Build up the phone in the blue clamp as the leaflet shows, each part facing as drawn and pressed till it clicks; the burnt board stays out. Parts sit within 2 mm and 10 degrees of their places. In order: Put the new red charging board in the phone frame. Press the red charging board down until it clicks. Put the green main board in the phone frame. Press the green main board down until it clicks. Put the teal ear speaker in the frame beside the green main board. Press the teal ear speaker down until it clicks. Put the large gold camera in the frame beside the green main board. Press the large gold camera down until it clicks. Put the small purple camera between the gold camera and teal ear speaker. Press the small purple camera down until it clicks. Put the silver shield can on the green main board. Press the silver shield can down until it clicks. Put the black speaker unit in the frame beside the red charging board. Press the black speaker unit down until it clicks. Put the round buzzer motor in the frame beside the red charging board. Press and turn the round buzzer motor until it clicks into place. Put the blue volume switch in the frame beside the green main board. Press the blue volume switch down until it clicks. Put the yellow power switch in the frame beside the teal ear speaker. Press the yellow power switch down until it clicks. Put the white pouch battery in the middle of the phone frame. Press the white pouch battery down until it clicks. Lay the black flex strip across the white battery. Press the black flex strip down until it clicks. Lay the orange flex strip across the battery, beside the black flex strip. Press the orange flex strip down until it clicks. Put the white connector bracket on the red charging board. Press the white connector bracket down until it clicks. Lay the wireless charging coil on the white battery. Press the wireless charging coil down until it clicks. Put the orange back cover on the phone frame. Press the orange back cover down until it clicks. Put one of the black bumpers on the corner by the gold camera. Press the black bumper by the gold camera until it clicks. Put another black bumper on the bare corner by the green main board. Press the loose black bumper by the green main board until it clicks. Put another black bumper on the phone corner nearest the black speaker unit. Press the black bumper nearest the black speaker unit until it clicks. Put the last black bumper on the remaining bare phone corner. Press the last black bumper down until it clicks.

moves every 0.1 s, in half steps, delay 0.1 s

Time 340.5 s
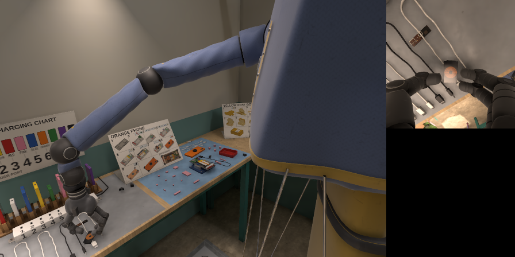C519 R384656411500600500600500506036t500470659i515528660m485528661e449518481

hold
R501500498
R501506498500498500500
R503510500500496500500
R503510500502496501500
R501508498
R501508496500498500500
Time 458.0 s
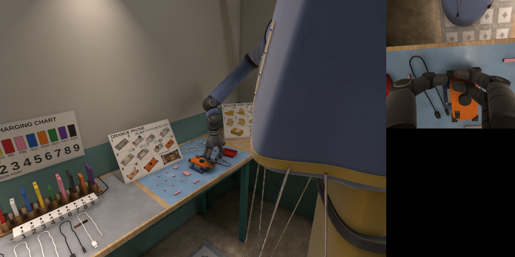C519 R520650534500600499419500441010t500482658i515516660m485513659e590504594

R501508498
R501506498
R501506498e493498499
R500504500
R497502497
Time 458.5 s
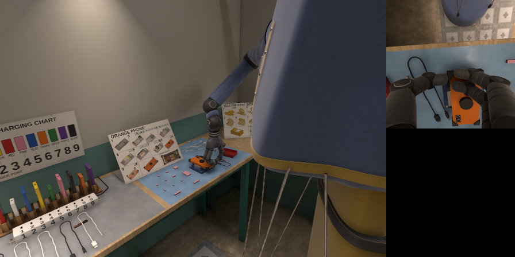C519 R520653534500600499419500441010t500482658i515516660m485513659e589504594

R500500497
hold
Rt500502500
hold
hold
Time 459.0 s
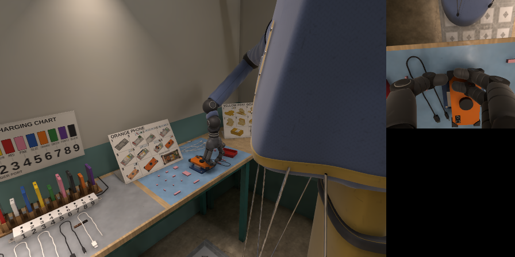C519 R520653534500600499419500441009t500483658i515515660m485513659e588504594

Ri500497499m500499500
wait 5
Ri500499499
Rt500500499i500499500
Rt500498500i500502500m500502500
Rt500497500i500503500m500503500
Ri500504500m500503500
hold
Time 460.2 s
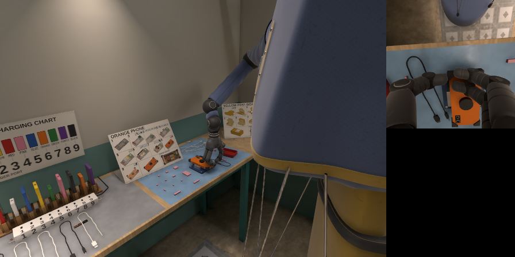C519 R520653534500600499419500441011t500481658i515516660m485514659e588504594

hold
Ri500503501m500501500
Ri500504501
R500492497
R500488497i500505502
R498482496
R498484496i500505502
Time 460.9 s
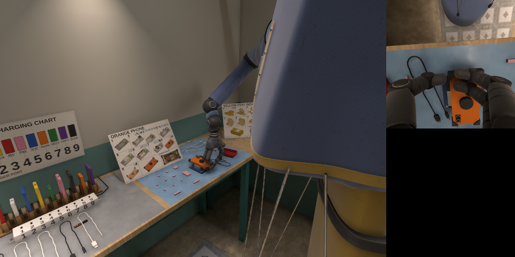C519 R520652534500600499419500441014t500480658i515517660m485516659e589504594

hold
Ri500506502
hold
R501498498
hold
